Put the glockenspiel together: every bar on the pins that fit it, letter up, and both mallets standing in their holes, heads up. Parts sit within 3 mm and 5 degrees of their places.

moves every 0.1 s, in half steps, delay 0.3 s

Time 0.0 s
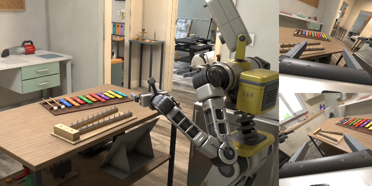C517 R558600666403517482484513598110e666637683 L509603583468507594594492533110e583641517

hold
B503500505
B512500517
B524501534
L496502501 B535502549
R496502501 B543502560
R498500498 B548502567
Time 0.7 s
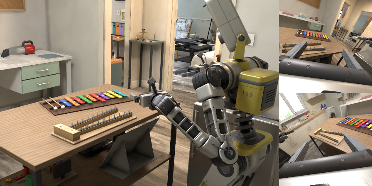C517 R554600666404517479481513597110e663637686 L507602581465507593593492536110e583641518

L500500500 B549503569
B546503566
R500500498 B540503557
B532502545
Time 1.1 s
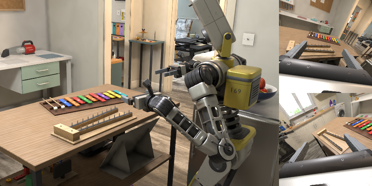C517 R526600665409517462464513592110e633637703 L496603574448507585585492552110e583641524

B521501530
B509500514
R504498500 L502498502 B502500509
B502500518
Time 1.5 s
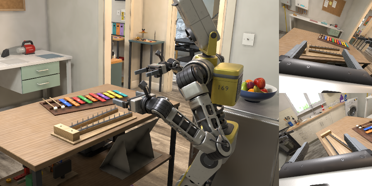C517 R503600660417517448449513585110e599637715 L488603565435507576576492565110e581641531

L500500500 B505500534
L498502498 B509500548
B511500559
L500500498 B512501567
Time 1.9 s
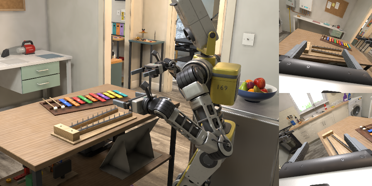C517 R499600656419517444445513583110e592637717 L489603561432507573572492569110e582641531

B513501572
R501500498 B514501573
B513500572
B512501567
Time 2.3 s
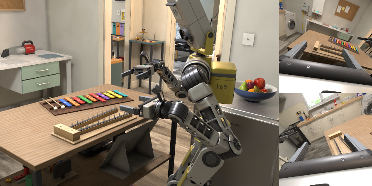C517 R488600641431517430431513571110e570637718 L495603545420507559559492580110e592641533

B510501559
B508500548
L499500502 B506500535
B504500520
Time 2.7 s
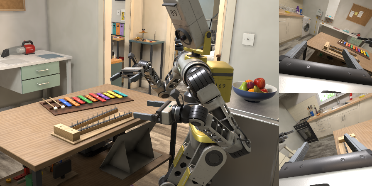C517 R479600621447517417418513556110e543637713 L506603529409507541541492591110e603641538

hold
R500500503 L499500502
hold
hold
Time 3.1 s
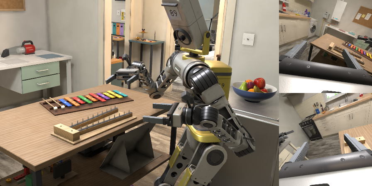C517 R476600612454517413413513548110e529637708 L511603523406507533532492594110e609641541

hold
E495501
E476506
E446513
E412521
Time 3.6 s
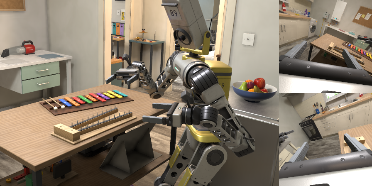C517 R476600613454517413413513548110e529637709 L511603523406507533533492594110e608641541

E382528
E364532
E358533
E367531
